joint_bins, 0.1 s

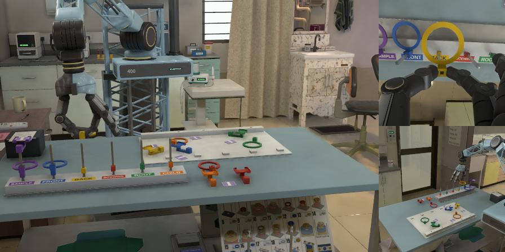R joints 40 58 34 68 -29 63 -89, 840 -307 175, 0 4 -100, 11 99 4, 9, tips 0 -17 175, 30 96 176, 0 15 177, -30 100 175. Torso joints 603. Base. Camera 2092 -330 524, -93 26 -27, 27 96 -1

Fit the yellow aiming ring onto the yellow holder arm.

128 128 128 127 128 128 128 0 128 128 128 128 128 128 128 128 128 128 128 128 128 128 128 128
